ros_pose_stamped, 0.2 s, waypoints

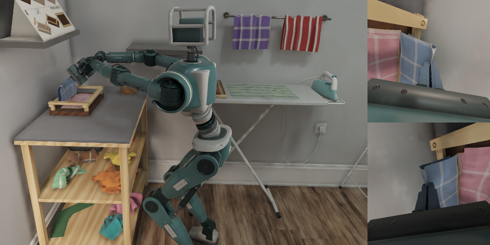R 803 -141 155, 76 24 -60, -57 -18 -80, 2. L 755 17 153, 77 24 -59, 57 18 80, 2. Base. Camera -397 1448 660, 27 -88 -39, -95 -31 3
right_pose: {position: {x: 0.8029, y: -0.1407, z: 0.1554}, orientation: {x: -0.720, y: 0.529, z: -0.263, w: 0.363}}
right_gripper: {position: 0.0019}
left_pose: {position: {x: 0.7555, y: 0.0166, z: 0.1525}, orientation: {x: 0.527, y: 0.720, z: 0.364, w: 0.265}}
left_gripper: {position: 0.0019}
base: {forward: 0.0000, left: 0.0000, turn_left: 0.000}

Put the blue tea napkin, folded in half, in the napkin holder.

right_pose: {position: {x: 0.8047, y: -0.1401, z: 0.1493}, orientation: {x: -0.717, y: 0.529, z: -0.264, w: 0.368}}
right_gripper: {position: 0.0000}
left_pose: {position: {x: 0.7574, y: 0.0176, z: 0.1478}, orientation: {x: 0.526, y: 0.719, z: 0.366, w: 0.269}}
left_gripper: {position: 0.0000}
